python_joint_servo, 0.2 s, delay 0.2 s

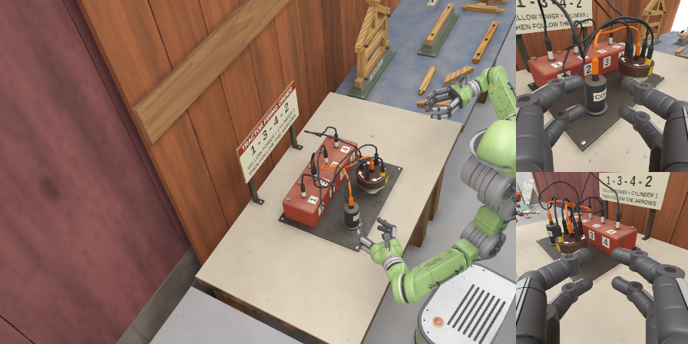R joints 46 -32 73 59 132 -136 58, 454 -243 186, 50 84 -19, 86 -51 0, 21, tips 18 -19 147, 18 19 147, -18 19 147, -18 -19 147. L joints 75 -29 31 104 143 -145 70, 352 309 152, 81 -56 -17, -57 -82 0, 40, tips 18 28 146, 18 -28 147, -18 -28 147, -18 28 147. Torso joints 687. Base. Camera -131 1077 1423, 54 -42 -73, -73 -66 -16
right.servo_j([0.804, -0.552, 1.269, 1.022, 2.309, -2.368, 1.004])
right.gripper.move(0.021)
right.move_thumb(0.018, -0.019, 0.147)
right.move_index(0.018, 0.019, 0.147)
right.move_middle(-0.018, 0.019, 0.147)
right.move_ring(-0.018, -0.019, 0.147)
left.servo_j([1.307, -0.514, 0.538, 1.808, 2.493, -2.530, 1.221])
left.gripper.move(0.040)
left.move_thumb(0.018, 0.028, 0.146)
left.move_index(0.018, -0.028, 0.147)
left.move_middle(-0.018, -0.028, 0.147)
left.move_ring(-0.018, 0.028, 0.147)
torso.move(0.687)
base.move(0.000, 0.000, 0.000)

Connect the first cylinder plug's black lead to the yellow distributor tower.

finish()
